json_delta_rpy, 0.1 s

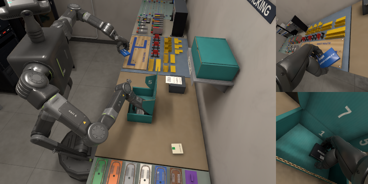R 478 -84 871, 0 0 -100, 98 -18 0, 69, tips 15 4 125, 21 88 126, 4 89 126, -13 89 122, -27 89 109. L 374 414 1002, 0 0 -100, -89 -47 0, 49, tips 16 -15 124, 21 -80 125, 3 -79 125, -13 -78 122, -27 -76 109. Base. Camera 398 -736 1733, 6 69 -72, 100 -7 2

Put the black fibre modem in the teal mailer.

{"right": {"position": {"x": -0.9, "y": 0.5, "z": 10.3}}, "left": {"grip": 0.36}}
